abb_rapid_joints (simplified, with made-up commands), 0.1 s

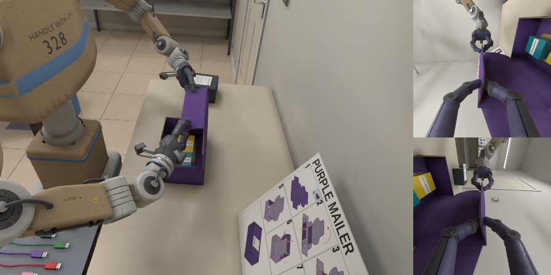R joints 41 48 -81 92 8 33 51, 414 -91 211, 31 95 0, 0 0 100, 0, tips 0 -7 145, 0 7 146. L joints 41 47 -81 92 8 32 51, 414 86 210, 31 -95 1, 1 0 -100, 0, tips 0 6 145, 0 -7 146. Torso joints 583. Base. Camera 460 -692 702, 1 75 -66, 100 4 6
T_ROB_R: MoveAbsJ [41.0,48.2,-81.1,92.5,7.6,32.9,51.2], v10, fine, tool0;
T_ROB_R: g_MoveTo 0.0;
T_ROB_R: Set_thumb [0.0,-6.7,144.8];
T_ROB_R: Set_index [0.0,7.2,146.3];
T_ROB_L: MoveAbsJ [41.0,47.5,-81.3,92.4,8.0,32.2,50.7], v10, fine, tool0;
T_ROB_L: g_MoveTo 0.0;
T_ROB_L: Set_thumb [0.0,6.4,145.1];
T_ROB_L: Set_index [0.0,-7.4,145.9];
Set_torso [583.2];
Set_base [0.0,0.0,0.0];

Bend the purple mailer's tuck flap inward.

T_ROB_R: MoveAbsJ [41.2,48.6,-80.6,93.0,6.5,32.3,53.6], v20, fine, tool0;
T_ROB_R: g_MoveTo 0.5;
T_ROB_R: Set_thumb [0.0,4.3,139.8];
T_ROB_R: Set_index [0.0,-11.8,137.3];
T_ROB_L: MoveAbsJ [41.5,48.2,-80.9,93.5,6.4,31.0,53.5], v50, fine, tool0;
T_ROB_L: Set_thumb [0.0,-4.7,140.1];
T_ROB_L: Set_index [0.0,11.6,136.9];
Set_base [-0.1,0.0,0.0];
